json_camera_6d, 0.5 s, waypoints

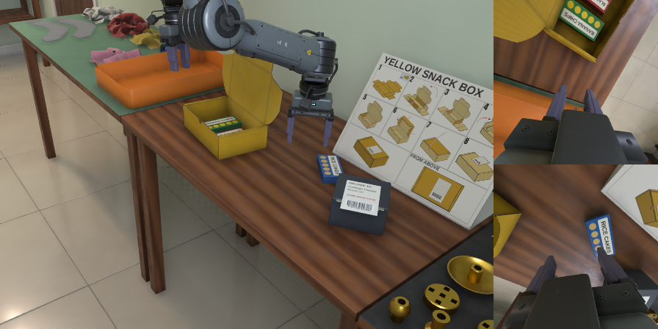R 156 -65 1220, -4 85 52, 99 10 -10, 80. L -202 -299 1448, 4 92 40, -64 33 -69, 36. Base. Camera 666, 4 -85 -52
{"right": {"position": [0.156, -0.065, 1.220], "rotation": [0.136, -0.513, 0.847, 0.990, 0.102, -0.098], "gripper": 0.080}, "left": {"position": [-0.202, -0.299, 1.448], "rotation": [0.767, 0.228, -0.600, -0.641, 0.331, -0.693], "gripper": 0.036}, "base": [0.000, 0.000, 0.000]}

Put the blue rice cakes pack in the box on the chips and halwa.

{"right": {"position": [0.224, -0.031, 1.236], "rotation": [-0.013, -0.522, 0.853, 0.999, 0.027, 0.032], "gripper": 0.080}, "left": {"position": [-0.202, -0.299, 1.448], "rotation": [0.767, 0.229, -0.600, -0.641, 0.330, -0.693], "gripper": 0.036}, "base": [0.000, 0.000, 0.000]}
